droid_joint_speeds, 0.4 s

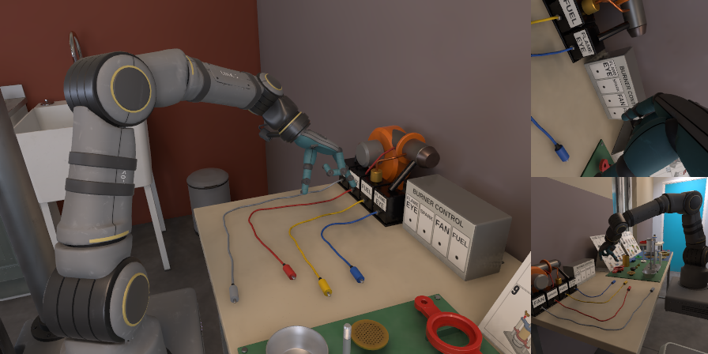R joints -66 17 -27 94 -41 64 50, 456 200 167, -2 -48 -88, 100 -3 0, 61, tips 13 -11 103, 13 89 104, 5 37 62. Torso joints 467. Base. Camera 191 -445 509, 19 89 -42, 97 -24 -6

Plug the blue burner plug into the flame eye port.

[0.00, 0.00, 0.00, 0.00, 0.00, 0.00, 0.00, 0.25, 0.000, 0.000, 0.000, 0.000, 0.000, 0.000, 0.000, 0.000, 0.000, 0.000, 0.052, -0.113, 0.068]
